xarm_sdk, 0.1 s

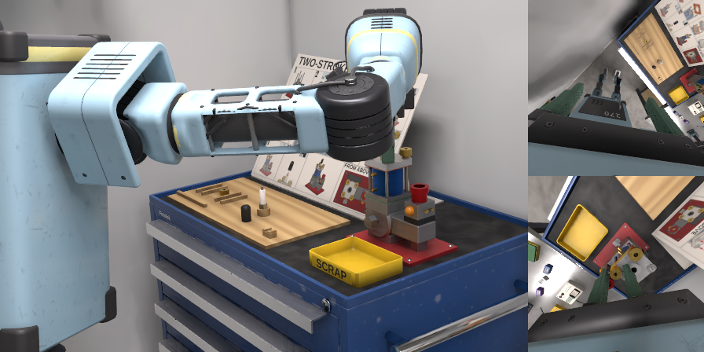R 334 -552 172, -1 0 -100, 94 34 -1, 26. L 361 -10 478, 0 0 -100, 0 -100 0, 110. Base. Camera -997 -889 558, 88 37 -29, 37 -93 -6
right.set_servo_cartesian([333.9, -551.6, 171.9, -179.6, 0.0, 110.1])
right.set_gripper_position(198)
left.set_servo_cartesian([360.8, -10.5, 477.9, -179.9, -0.2, 0.0])
left.set_gripper_position(850)
base.move(0.0, 0.0, 0.0)

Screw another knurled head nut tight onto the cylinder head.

right.set_servo_cartesian([333.9, -551.8, 171.8, -179.9, -0.4, 135.6])
base.move(0.1, 0.1, 0.0)
